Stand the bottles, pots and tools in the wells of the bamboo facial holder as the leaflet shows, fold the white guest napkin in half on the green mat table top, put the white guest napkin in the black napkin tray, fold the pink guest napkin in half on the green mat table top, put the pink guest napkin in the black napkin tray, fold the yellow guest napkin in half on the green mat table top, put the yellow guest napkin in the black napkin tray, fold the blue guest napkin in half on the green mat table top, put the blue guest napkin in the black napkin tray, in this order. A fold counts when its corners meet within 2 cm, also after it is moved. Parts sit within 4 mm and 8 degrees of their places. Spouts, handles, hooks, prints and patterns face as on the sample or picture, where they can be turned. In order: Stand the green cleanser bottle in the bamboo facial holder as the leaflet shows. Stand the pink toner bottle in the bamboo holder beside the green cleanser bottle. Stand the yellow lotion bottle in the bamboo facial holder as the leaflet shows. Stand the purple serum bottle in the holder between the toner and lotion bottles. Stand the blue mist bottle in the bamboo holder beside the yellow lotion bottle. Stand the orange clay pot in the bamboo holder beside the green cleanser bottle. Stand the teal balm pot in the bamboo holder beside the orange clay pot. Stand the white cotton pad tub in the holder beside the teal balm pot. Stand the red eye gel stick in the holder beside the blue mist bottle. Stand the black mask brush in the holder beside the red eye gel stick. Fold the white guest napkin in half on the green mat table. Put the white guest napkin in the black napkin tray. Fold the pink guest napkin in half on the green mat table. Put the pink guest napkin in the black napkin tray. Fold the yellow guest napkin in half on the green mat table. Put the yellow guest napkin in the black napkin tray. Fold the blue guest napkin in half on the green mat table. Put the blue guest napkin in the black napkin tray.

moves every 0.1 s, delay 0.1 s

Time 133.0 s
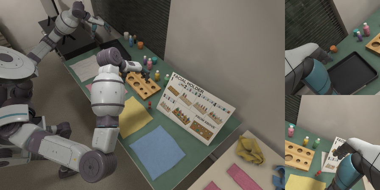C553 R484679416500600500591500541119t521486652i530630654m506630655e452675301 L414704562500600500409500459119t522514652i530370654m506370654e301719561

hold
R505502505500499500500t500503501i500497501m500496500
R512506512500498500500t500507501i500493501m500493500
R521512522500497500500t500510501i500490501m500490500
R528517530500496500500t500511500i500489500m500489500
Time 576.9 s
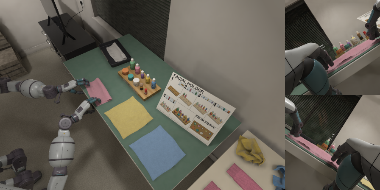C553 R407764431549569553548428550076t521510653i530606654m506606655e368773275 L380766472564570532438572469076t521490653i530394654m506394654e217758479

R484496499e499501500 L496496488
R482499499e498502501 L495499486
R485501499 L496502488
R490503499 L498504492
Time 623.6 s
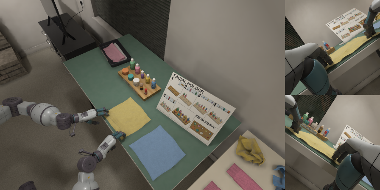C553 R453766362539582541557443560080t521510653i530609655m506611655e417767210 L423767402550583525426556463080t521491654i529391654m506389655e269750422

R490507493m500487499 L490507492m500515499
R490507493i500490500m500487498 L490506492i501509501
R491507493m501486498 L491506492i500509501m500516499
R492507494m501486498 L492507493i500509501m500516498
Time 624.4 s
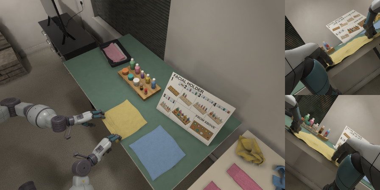C553 R448765358539582541556443560076t521510653i530605654m506607654e416768207 L417766398550583525426556463077t521491654i530394655m505393655e265751421

L498508498
hold
R499507499t500501500i500495501m500493500 L499507498i499503500m500508499
R499500499t500505500i500498501m500498500 L499500498t500496500i499500500m500502500
R499494500t500508500i500499500m500499500 L500494499499500502500t500493500i500499500m500501500
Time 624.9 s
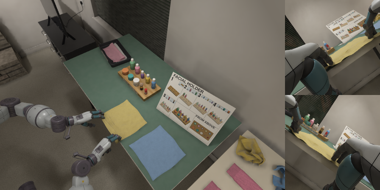C553 R448765358539582541556443560076t521510653i530605654m506607654e416768207 L417766398550583525426556463077t521491654i530394655m506393655e265751421

R501493501501500499500t500511500i500499500m500501500 L501493501500500498500t500490500
R503495503505500496500t500511500i500501500m500501500 L503495503503500494500t500490500m500499500
R505499504508500493500t500510500 L504500503505500491500t500490500m500499500e494510494
R506501505510500491500t500509500 L507500505506500488500t500491500e493515491
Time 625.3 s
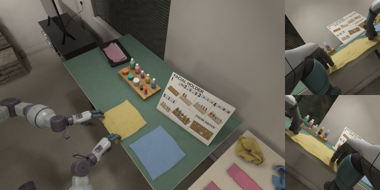C553 R448763358540581543555441559065t521520653i530604655m506606654e415768207 L417764398552581526427558463067t521482654i530393655m506394655e264752421

R507501505512500490500t500498500i500498500m500499500 L508502506507500486500t500491500i500499500e492520487
R507502506512500489500t500504499i500492500m500495500 L507502506507500486500t500501500i500502500m500502500e492523485
R507501505511500489500t500499500i500497500m500497500 L506501505507500487500t501495498i500508499m500506499e494522485
R505502505510500491500t500502500i500496500m500495500 L506502504506500488500t500500499i500502500m500503500e496521485
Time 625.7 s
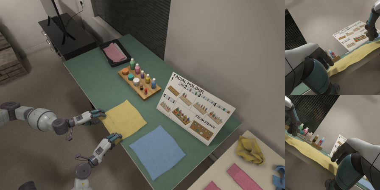C553 R452762361552566555545425548056t521526653i530600655m506604654e406778206 L421764401567567533441575470059t521473654i530394655m506395655e261761415

R505501504508500493500t500501500i500495500m500493500 L505501504505500490500t500498500i500503500m500505500
R503501503506500495500i500491500m500490500 L504502503504500493500i500504500m500506500
R502500501503500496500t500502500i500490500m500489500 Li500509500m500509500
Ri500495500m500489500 Lt500498500i500510500m500511500
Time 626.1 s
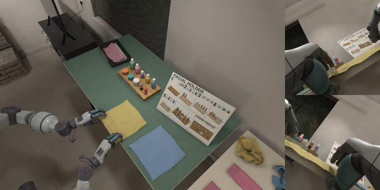C553 R454762362557555561538417540046t521528653i530593655m506595654e399783206 L424764402574556537450583475050t521472653i530400655m506402654e260766411

Rt500502500i500494500m500495500 Li500511500m500511500
Rt500502500m500495500 L500500500500500499500t500498500i500506500m500505500
Rt500507499i500493499m500498500 L500500500i500505500m500504500
Rt500499500i500498500m500499500 Lt500498500m500501500
